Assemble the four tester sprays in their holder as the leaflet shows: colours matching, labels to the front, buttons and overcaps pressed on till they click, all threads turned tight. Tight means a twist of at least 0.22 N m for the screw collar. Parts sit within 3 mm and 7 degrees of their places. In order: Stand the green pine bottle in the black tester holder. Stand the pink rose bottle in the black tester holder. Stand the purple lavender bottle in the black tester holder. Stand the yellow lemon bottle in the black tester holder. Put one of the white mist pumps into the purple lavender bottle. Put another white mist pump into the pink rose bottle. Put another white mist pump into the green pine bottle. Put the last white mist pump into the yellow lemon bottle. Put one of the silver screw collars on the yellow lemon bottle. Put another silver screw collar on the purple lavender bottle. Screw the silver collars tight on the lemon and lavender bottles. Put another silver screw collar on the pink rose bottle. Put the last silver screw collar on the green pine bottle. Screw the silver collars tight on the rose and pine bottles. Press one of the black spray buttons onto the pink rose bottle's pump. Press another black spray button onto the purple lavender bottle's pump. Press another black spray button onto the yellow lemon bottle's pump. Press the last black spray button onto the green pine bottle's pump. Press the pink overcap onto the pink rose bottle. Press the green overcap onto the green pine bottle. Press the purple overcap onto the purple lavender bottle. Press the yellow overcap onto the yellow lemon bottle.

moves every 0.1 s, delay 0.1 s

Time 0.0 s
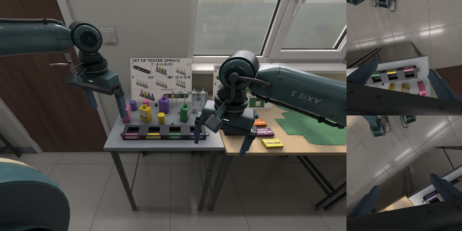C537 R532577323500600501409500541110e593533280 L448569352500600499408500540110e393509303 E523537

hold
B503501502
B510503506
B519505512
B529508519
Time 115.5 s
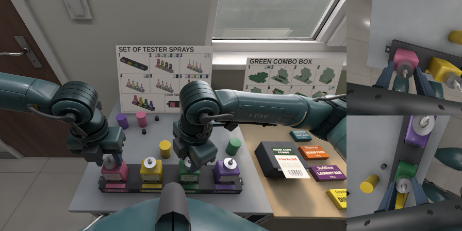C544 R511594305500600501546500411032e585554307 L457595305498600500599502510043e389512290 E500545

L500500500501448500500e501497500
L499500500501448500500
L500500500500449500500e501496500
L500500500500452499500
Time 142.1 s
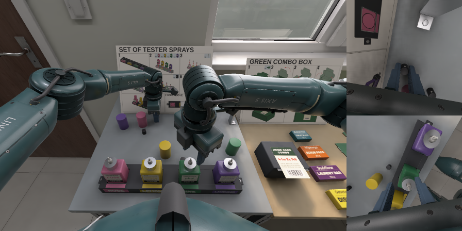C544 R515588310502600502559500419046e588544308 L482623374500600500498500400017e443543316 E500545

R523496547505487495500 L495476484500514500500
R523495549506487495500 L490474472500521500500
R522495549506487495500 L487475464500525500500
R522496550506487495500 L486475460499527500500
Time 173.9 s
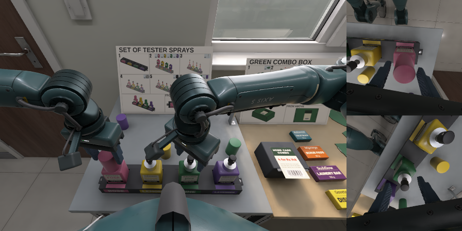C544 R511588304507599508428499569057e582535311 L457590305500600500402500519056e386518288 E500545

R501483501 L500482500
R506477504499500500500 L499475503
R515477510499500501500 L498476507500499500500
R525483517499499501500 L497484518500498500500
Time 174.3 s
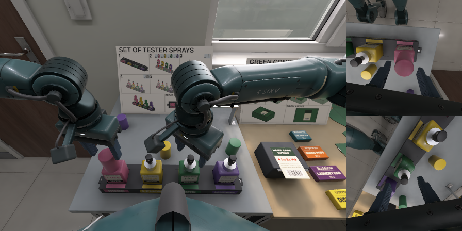C544 R512582305507599508428500569057e583532310 L457583306500600500402500519056e385516287 E500545

R534491522498499501500 L495498532500497500500e505499505
R538497525498499501500 L492510540499497500500e507503509
R540499526498499501500 L492515544500497500500
R539500525 L492517545500496500500
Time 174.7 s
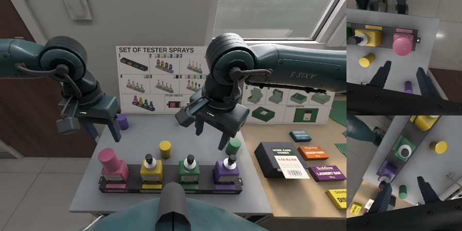C544 R526577314504600505427500568057e598532303 L455581318500600500401500515056e387515288 E500545

R539503525499500501500 L491517546500496500500
R538510525498499501500 L491517545501497500500
R536517523498499501500 L492518545501497500500e516508517
R531526520499499501500 L492518546501496500500
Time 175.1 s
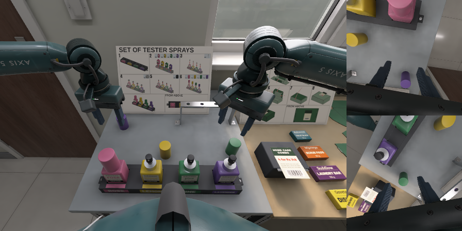C544 R544578325502600503426500567057e611534293 L451589338500600499400501510056e391520294 E500545

R524535515499499501500 L492518546501496500500
R516538510499499501500 L492518541500497500500
R509536505499500501500 L494519535500497500500
R504529502 L496518524501498501500
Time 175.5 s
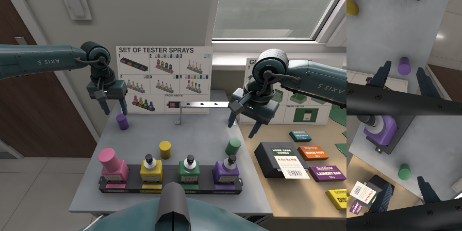C544 R555593332500600500425500566057e616541288 L448597358500600499400501504056e400525302 E500545

R501522500500500500500 L498517512
R500513499 L500512504501499500500
R499505500
L500501500
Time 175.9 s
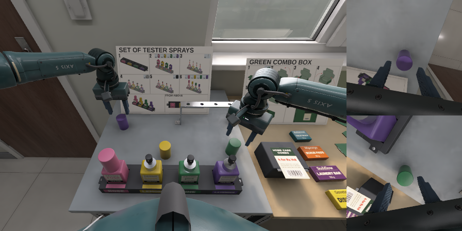C544 R556603332500600500425500566057e616545287 L447604365500600499400500502056e404530306 E500545

R500500500
hold
R500504500 L500504500
R500513501500499500500 L500513501
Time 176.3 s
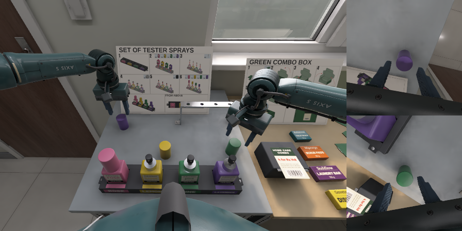C544 R556603332500600500425500566057e616545287 L447604365500600500400500502056e404530306 E500545

R500519501 L499519501
R500521501 L499522500
R500519500 L500519500501500500500
R500514500 L500514500
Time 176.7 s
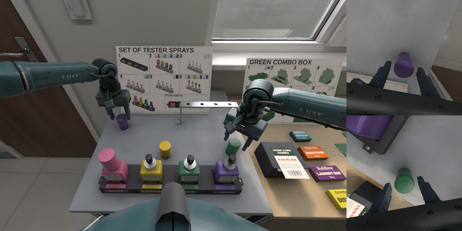C544 R556611333500600500424500565057e615548287 L446612365500600500400500502056e405533306 E500545

R500509500e500501500 L500508500
Re500497501 L500504500
hold
hold
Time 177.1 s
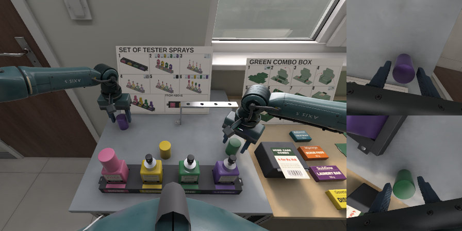C544 R556614333500600500424500565057e615548287 L446615365500600500400500502056e406535306 E500545

hold
R500500500500500500480
hold
hold
hold
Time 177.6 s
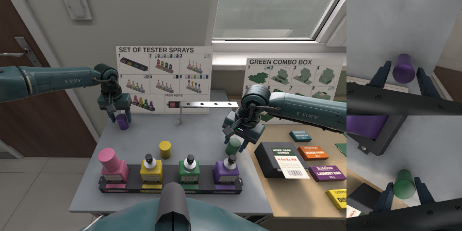C544 R556614333500600500424500565041e615548287 L446615365500600500400500502056e406535306 E500545

hold
hold
R500493500500500500496
R500480500
R499467499
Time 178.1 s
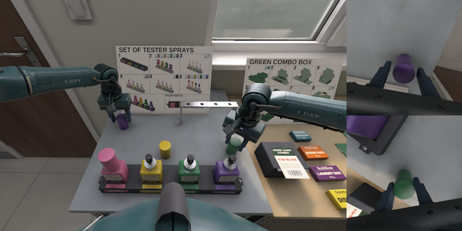C544 R556612333500600500424500565040e615548287 L446615365500600500400500502056e406535306 E500545

R496457497
R492452495
R487453492
R481456489
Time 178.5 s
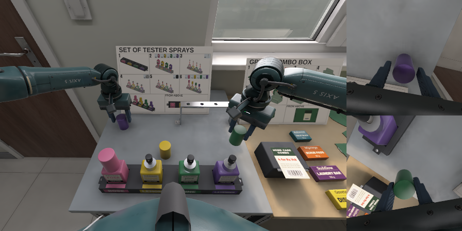C544 R554593331500600500424500565040e616541288 L446615365500600500400500502056e406535306 E500545

R475460485
R470466481
R466472478500501500500
R463479476e478484518
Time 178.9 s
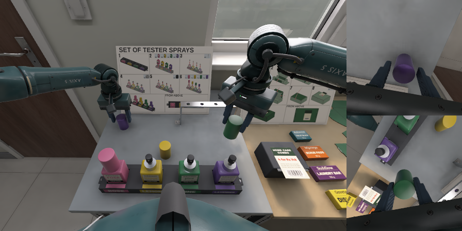C544 R542576324500600500424500565040e611535293 L446615365500600500400500502056e406535306 E500545

R460484475 Le502496500
R459486474
R459487474
R463494476
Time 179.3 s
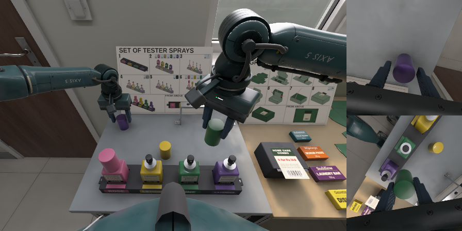C544 R524569312500600500425500566040e599528302 L446616365500600500400500502056e406535307 E500545

R469502481
R480509487
R491514493
R498512498
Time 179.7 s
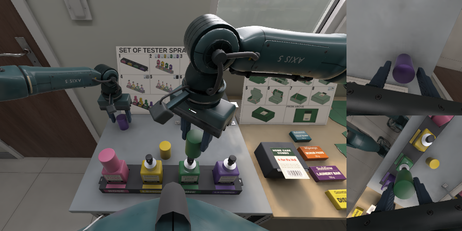C544 R512571305500600500425500566040e587527308 L446616365500600500400500502056e406535307 E500545

R500506500
hold
hold
hold
R499504500
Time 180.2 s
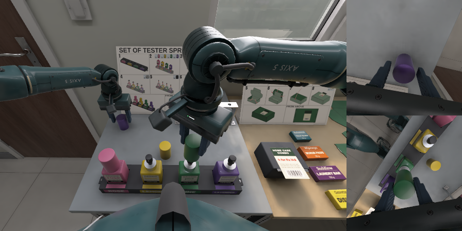C544 R512573305500600500425500566040e587529309 L446616365500600500400500502056e406535307 E500545

R499509500
R499514500
R500518500
R500520500
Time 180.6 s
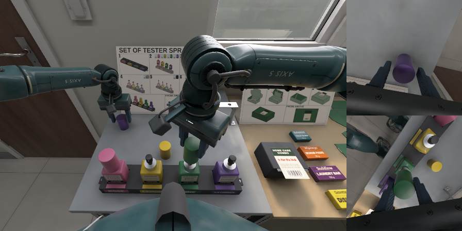C544 R512577305500600500425500566040e586531309 L446616365500600500400500502056e406535307 E500545

R500520500
R500517500
R500514500
R500511500
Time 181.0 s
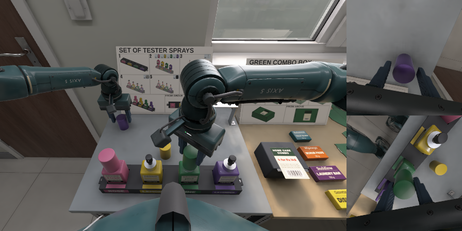C544 R512586305500600500425500566040e587535309 L446616365500600500400500502056e406535307 E500545

R500509500
R500507500
R500506500
R500505500500500500505
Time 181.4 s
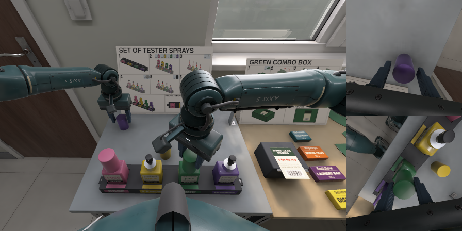C544 R512589305500600500425500566041e587538309 L446616365500600500400500502056e406535307 E500545

hold
R500501500
R500499500
R500498500
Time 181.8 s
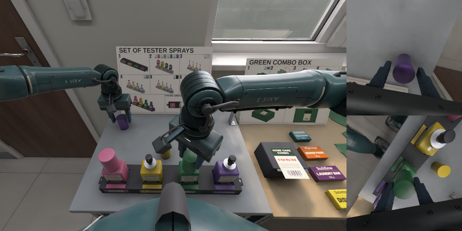C544 R512590305500600500425500566041e587538309 L446616365500600500400500502056e406535307 E500545

hold
hold
hold
R500500500500500500513 L500500500500500500481
hold
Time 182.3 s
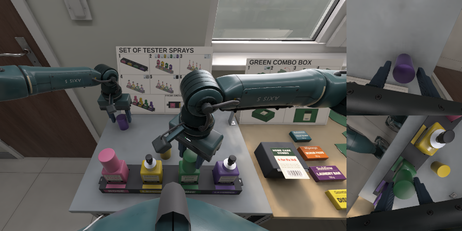C544 R512589305500600500425500566041e587538309 L446616365500600500400500502056e406535307 E500545

hold
hold
L500500500500500500495
hold
R500493500 L501495499
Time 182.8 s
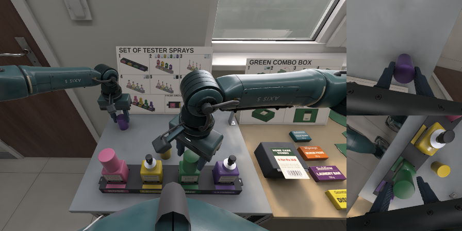C544 R512589305500600500425500566054e587538309 L446616365500600500400500502040e406535307 E500545

R500482500 L503485498
R503476501500501500500 L511478493
R509478503500503500500 L524476485
R522484507500507500500 L534477479
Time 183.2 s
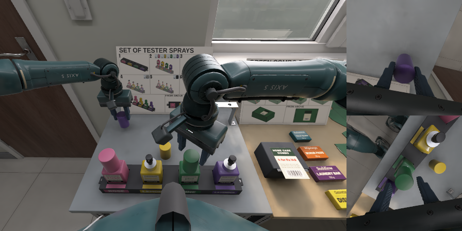C544 R513581305500600500426500567054e587534309 L450609362500600501400500502040e405532306 E500545

R536490510500510500500 L539478475
R546494513500513500500 L542478474
R548495514500513500500 L541479474
R549496514500513499500 L541480474e517483505
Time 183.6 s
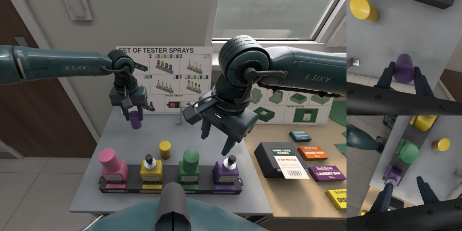C544 R529577310499600500438499578054e601532301 L467599351500600501400500502040e408525307 E500545

R550496514500513499500 L541479474
R549496514500513500500 L541479474
R549496514500514500500 L541479474
R549496514500513499500 L540479474
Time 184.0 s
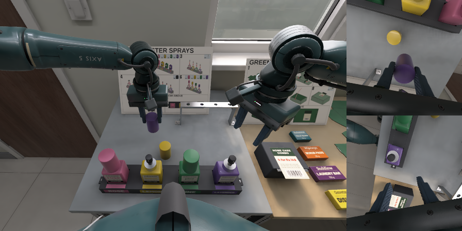C544 R551575316499600500455499589054e617533286 L485590339500600501400500501040e417519309 E500545

R549496515500513499500 L541479474
R549496515500513499500 L541479474499501500500
R550496514500513499500e513497475 L541479474e532485501
R549496514500513500500 L541479474e534484499
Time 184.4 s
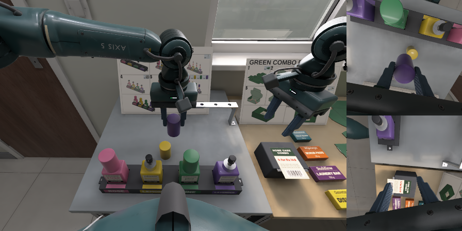C544 R574573322500600500474500596054e626534273 L503580328500600500400500502040e429513311 E500545

R548496514500513500500 L540479474
R546496514500513499500 L540480474
R541496512500512499500 L541480475
R533497510501509499500 L540481474
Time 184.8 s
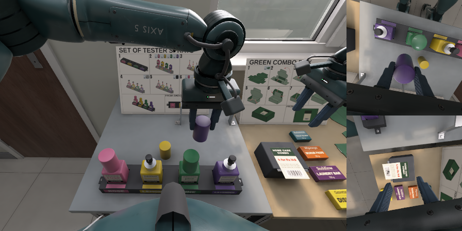C544 R595571328500600500493500600054e630533264 L521571316499600500400499502040e445507310 E500545

R524498507501506499500 L540484474500500499500
R514499504500503500500 L534495478
R505500502500502500500 L525511485
L515520491
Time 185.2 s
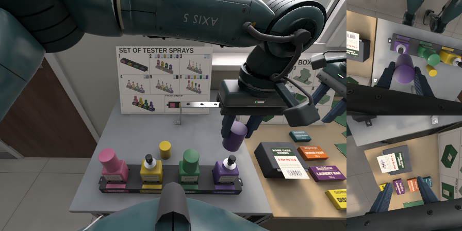C544 R604571330500600500502500600054e630534262 L537567306500600500400500502040e461504307 E500545

R499500500 L506520496e507505500
L501514499
L500506500
hold
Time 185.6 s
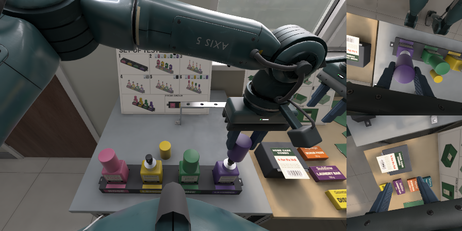C544 R604571330500600500502500600054e630534262 L540574304500600500400500502040e465507307 E500545

hold
hold
Re499504502 L498504500
L498509499
L499514500
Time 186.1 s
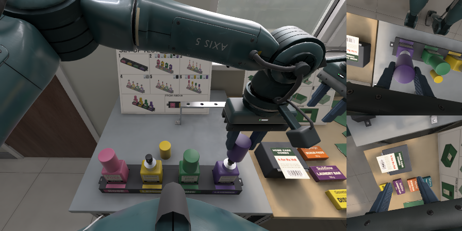C544 R604570330500600500502500600054e630533262 L539574304500600500400500502040e465507307 E500544

L499518500
R500500500 L500521499
L500521500
L500518500
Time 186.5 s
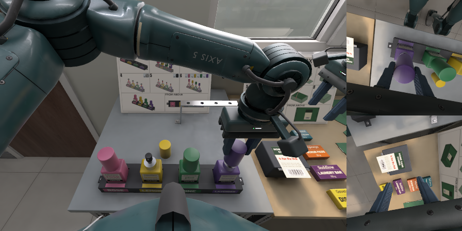C544 R604569330500600500502500600054e630533263 L539581304500600500400500502040e465510308 E500545

L499515500
L500511500
L500508500
L500507500
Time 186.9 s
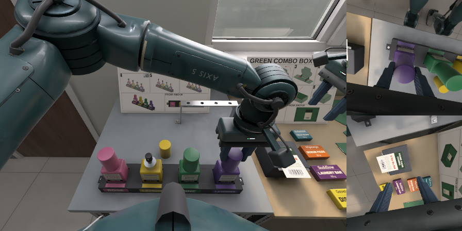C544 R604569330500600500502500600054e630533263 L539588304500600500400500502041e466513309 E500545

L500506500
L500506500
hold
L499503500
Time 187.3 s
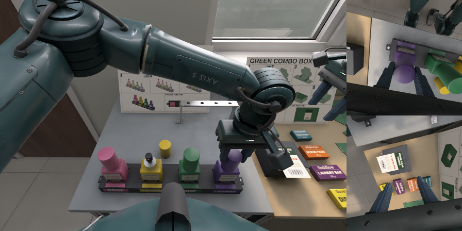C544 R604569331500600500502500600054e630533263 L539589304500600500400500502041e467514309 E500545

L499500500
hold
hold
L500500500500500500516
hold
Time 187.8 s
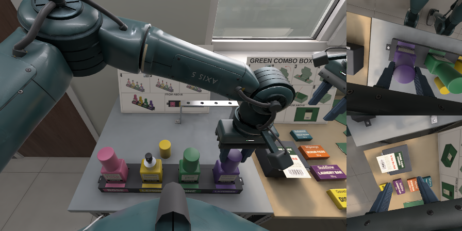C544 R604569330500600500502500600054e630533263 L539589304501600500400501502041e466514309 E500545

hold
L500499500
L500497500
L500488500
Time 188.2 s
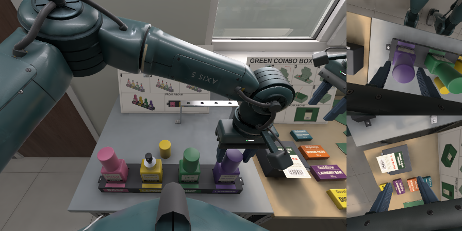C544 R604569330500600500502500600054e630533263 L539589304500600500400500502057e466514309 E500545

L499478501
L495474503
L489475506
L477486512
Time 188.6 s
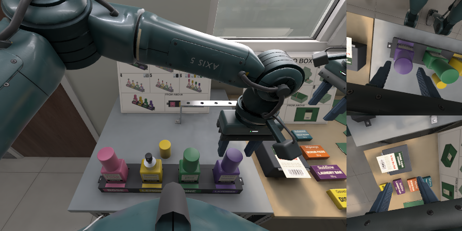C544 R604569330500600500502500600054e630533263 L538581304500600500400500502057e464510308 E500545

L466496519e467494505
L460503522
L458506523
L458508523
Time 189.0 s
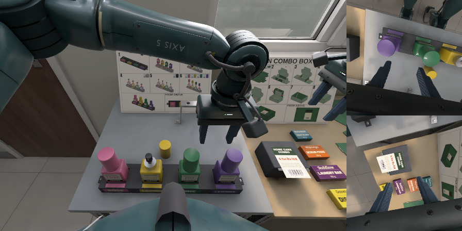C544 R604569330500600500502500600054e630533262 L525578312501600500400501502057e451508310 E500545

L459509523
L460511522
L461516521e469507498
L466525519
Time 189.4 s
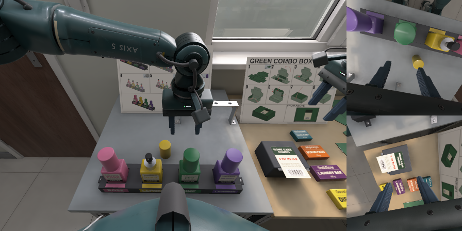C544 R604569330500600500502500600054e630533262 L506582322501600500400501502057e433511311 E500545

L472532516500499501500
L482534510
L491532505
L496525502
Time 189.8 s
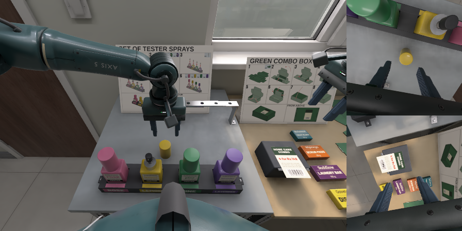C544 R604569330500600500502500600054e630533262 L494595329500600500400500502057e424518311 E500545

L499517501
L500509500
hold
hold
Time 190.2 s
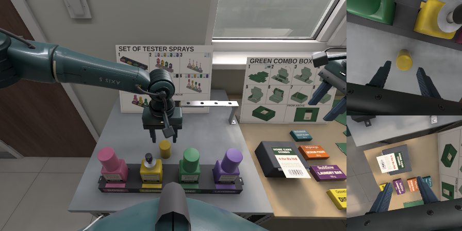C544 R604569330500600500502500600054e630533262 L493603329500600500400500501057e424522312 E500545

L500508500
L500517500
L500521499
L500520499
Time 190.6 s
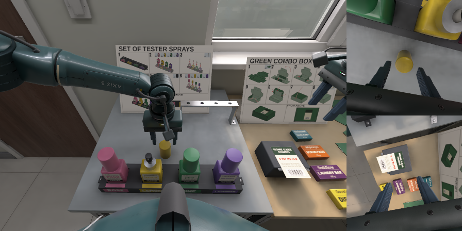C544 R604569330500600500502500600054e630533263 L493607329500600500400500502057e425524313 E500545

L500517500
L500512500
L500506500
hold
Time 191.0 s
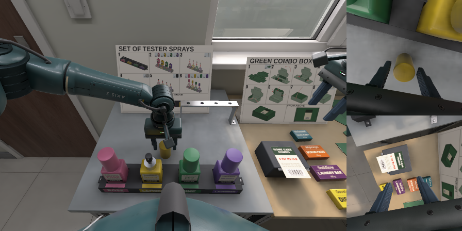C544 R604569330500600500502500600054e630533262 L493614329500600500400500502057e426528314 E500545

hold
L500500500500500500480
hold
hold
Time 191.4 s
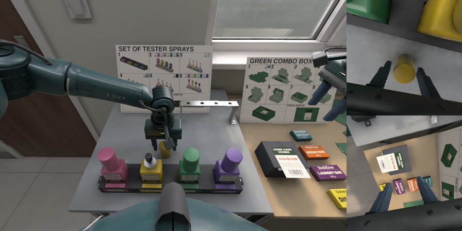C544 R604569330500600500502500600054e630533263 L493614329500600500400500502052e426529314 E500545

hold
L500498500
L500487500e498488498
L500474500500500500496
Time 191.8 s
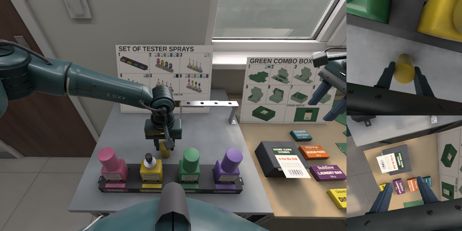C544 R604569330500600500502500600054e630533263 L493614329500600500400500502040e426529314 E500545

L500462498
L499455496500501500500
L497451494
L496453490
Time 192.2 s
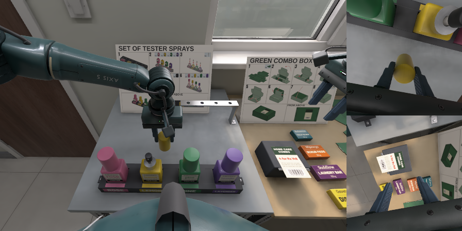C544 R604569330500600500502500600054e630533263 L493598328500600500400500502040e423519311 E500545

L495454485
L493459479e488475487
L489466470
L487475463
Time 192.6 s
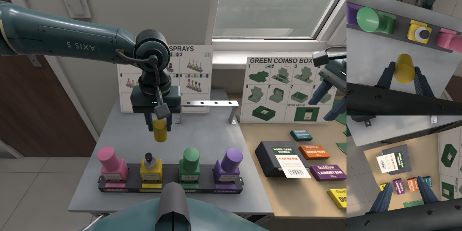C544 R604569330500600500502500600054e630533263 L491578322500600500400500502040e418508306 E500545

L487485464
L489492470
L493502481
L497508491500500500500
